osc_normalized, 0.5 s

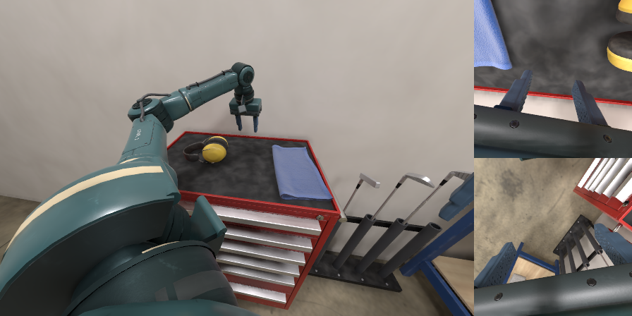R 401 -38 1158, 0 0 -100, 0 100 0, 110. L 469 551 1085, 25 12 -96, -56 83 -4, 56. Camera 81 73 1336, 48 69 -54, 82 -57 0

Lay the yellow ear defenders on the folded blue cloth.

[0.000, 0.000, 0.000, 0.000, 0.000, 0.000, -1.00, -0.570, 0.448, 0.012, -0.133, 0.098, -0.102, -0.02]
